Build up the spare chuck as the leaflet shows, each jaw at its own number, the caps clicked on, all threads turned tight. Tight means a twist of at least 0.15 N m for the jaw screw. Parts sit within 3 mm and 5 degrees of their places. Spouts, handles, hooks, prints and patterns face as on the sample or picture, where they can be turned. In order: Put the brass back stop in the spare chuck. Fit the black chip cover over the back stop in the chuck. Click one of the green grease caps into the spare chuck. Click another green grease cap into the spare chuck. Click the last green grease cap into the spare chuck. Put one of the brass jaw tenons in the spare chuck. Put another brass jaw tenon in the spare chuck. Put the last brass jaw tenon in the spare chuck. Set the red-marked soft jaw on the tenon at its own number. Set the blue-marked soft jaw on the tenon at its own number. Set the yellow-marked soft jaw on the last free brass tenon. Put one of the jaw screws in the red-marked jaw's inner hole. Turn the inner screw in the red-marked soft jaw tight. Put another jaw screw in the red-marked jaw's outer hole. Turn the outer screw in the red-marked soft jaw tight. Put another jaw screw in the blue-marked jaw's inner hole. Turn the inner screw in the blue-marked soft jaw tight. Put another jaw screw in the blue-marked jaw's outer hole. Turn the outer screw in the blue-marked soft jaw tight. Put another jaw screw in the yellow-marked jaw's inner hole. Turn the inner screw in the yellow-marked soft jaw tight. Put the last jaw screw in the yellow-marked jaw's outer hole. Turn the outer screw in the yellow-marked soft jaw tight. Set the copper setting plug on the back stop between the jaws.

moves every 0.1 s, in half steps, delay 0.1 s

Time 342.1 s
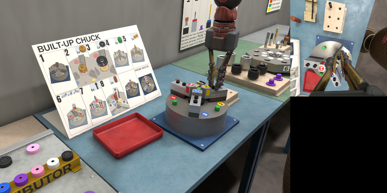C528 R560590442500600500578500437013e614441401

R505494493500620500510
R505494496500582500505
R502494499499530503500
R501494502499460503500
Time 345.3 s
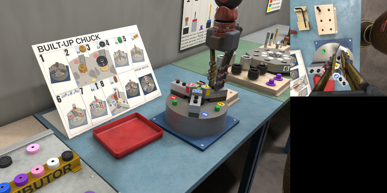C528 R560590442500600500574500433017e614441401

R502496499500468500500
R505496497501538502500
R507496497501594502500
R508496494500624500500
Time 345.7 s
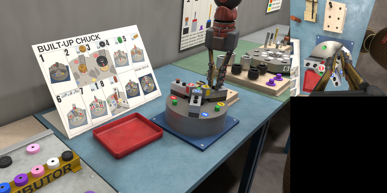C528 R560590442500600500578500438013e614441401

R506496495500622500504
R505494496500582500500
R504494498500530500500
R501496502500460500500
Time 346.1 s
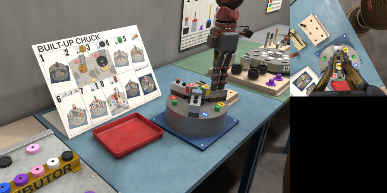C528 R561590441500600501521501402013e615441401

R500496504500406500500
R498498505500376500500
R498498505500378500492
R499498503500418500500
